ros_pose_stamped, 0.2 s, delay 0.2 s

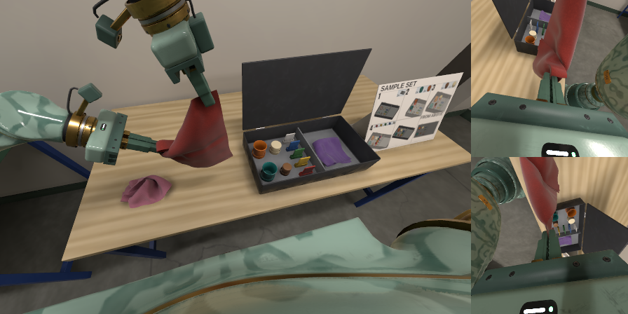R 393 -28 424, 0 -28 -96, 100 -3 1, 2. L 404 112 301, -2 -80 -60, -100 2 0, 2. Base. Head -14 55. Camera 122 -17 606, 56 -14 -82, -24 -97 0
right_pose: {position: {x: 0.3927, y: -0.0285, z: 0.4240}, orientation: {x: 0.710, y: 0.690, z: -0.098, w: 0.102}}
right_gripper: {position: 0.0018}
left_pose: {position: {x: 0.4038, y: 0.1123, z: 0.3009}, orientation: {x: 0.626, y: -0.638, z: 0.313, w: 0.320}}
left_gripper: {position: 0.0021}
base: {forward: 0.0000, left: 0.0000, turn_left: 0.000}
head: {pan: -0.242, tilt: 0.961}

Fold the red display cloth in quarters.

right_pose: {position: {x: 0.3932, y: -0.0281, z: 0.4258}, orientation: {x: 0.706, y: 0.686, z: -0.124, w: 0.125}}
right_gripper: {position: 0.0000}
left_pose: {position: {x: 0.4039, y: 0.1095, z: 0.2905}, orientation: {x: 0.622, y: -0.634, z: 0.323, w: 0.328}}
left_gripper: {position: 0.0050}
base: {forward: 0.0002, left: 0.0000, turn_left: 0.000}
